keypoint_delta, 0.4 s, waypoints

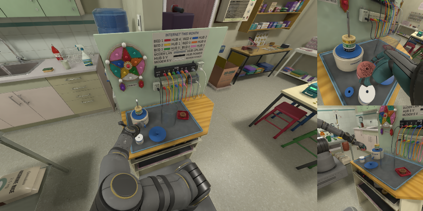R -145 615 426, -35 85 39, 75 0 66, 32, tips 13 9 104, 13 69 105, 6 38 53. Base. Head -18 44. Camera 766, 0 69 72, 100 0 0

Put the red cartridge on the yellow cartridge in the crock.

R494369621505499498476499483t501512499i501489499m500500500 B500500500 E501500
